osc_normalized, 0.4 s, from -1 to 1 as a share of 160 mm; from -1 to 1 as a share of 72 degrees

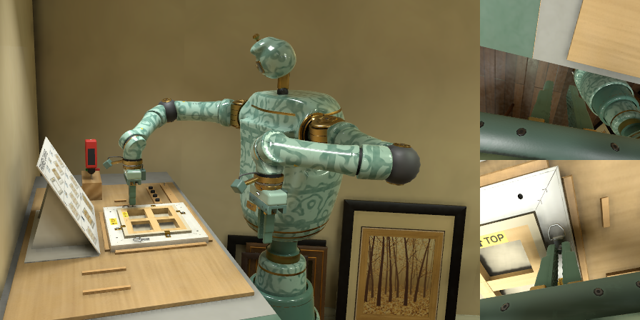R 475 -279 939, 0 0 -100, -18 -98 0, 8. L 358 391 1045, 0 0 -100, -16 -99 0, 21. Base. Camera 925 1208 1450, -50 -84 -22, -86 50 5

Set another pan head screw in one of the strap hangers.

[0.003, 0.000, -0.004, 0.001, 0.002, 0.001, 0.57, 0.000, 0.000, 0.000, 0.000, 0.000, 0.000, 0.62, 0.000, 0.000, 0.000]
